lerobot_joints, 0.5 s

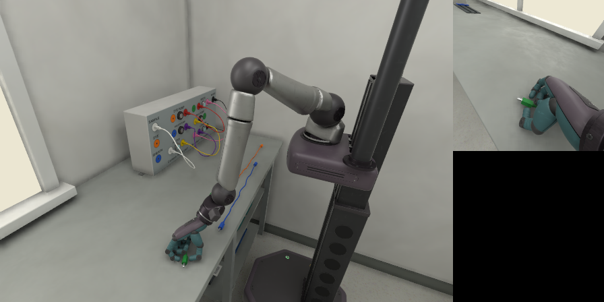R joints -50 70 4 98 0 -32 33, 356 473 836, -19 40 -90, 90 44 1, 13, tips 18 27 106, 17 67 107, 6 44 75, -10 40 66, -21 39 59. Torso joints 818. Base. Camera 73 862 1455, 34 -82 -45, -92 -40 4
{"j1.pos": -50.3, "j2.pos": 69.5, "j3.pos": 4.3, "j4.pos": 97.9, "j5.pos": -0.4, "j6.pos": -31.8, "j7.pos": 33.2, "grip.pos": 14, "thumb_x.pos": 17.8, "thumb_y.pos": 27.1, "thumb_z.pos": 105.7, "index_x.pos": 17.3, "index_y.pos": 67.0, "index_z.pos": 107.3, "middle_x.pos": 6.4, "middle_y.pos": 43.6, "middle_z.pos": 74.7, "ring_x.pos": -9.8, "ring_y.pos": 39.9, "ring_z.pos": 66.0, "little_x.pos": -21.2, "little_y.pos": 38.9, "little_z.pos": 59.5, "t1.pos": 818.1, "forward.pos": 0.0, "left.pos": 0.0, "turn_left.pos": 0.0}

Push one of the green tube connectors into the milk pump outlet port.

{"j1.pos": -50.5, "j2.pos": 70.0, "j3.pos": 4.3, "j4.pos": 97.7, "j5.pos": -0.2, "j6.pos": -32.1, "j7.pos": 33.1, "grip.pos": 6, "thumb_x.pos": 17.8, "thumb_y.pos": 31.1, "thumb_z.pos": 106.7, "index_x.pos": 18.2, "index_y.pos": 60.2, "index_z.pos": 108.1, "middle_x.pos": 6.4, "middle_y.pos": 43.6, "middle_z.pos": 73.7, "ring_x.pos": -9.9, "ring_y.pos": 39.8, "ring_z.pos": 65.9, "little_x.pos": -21.4, "little_y.pos": 39.4, "little_z.pos": 59.2, "t1.pos": 817.7, "forward.pos": 0.1, "left.pos": 0.0, "turn_left.pos": 0.0}
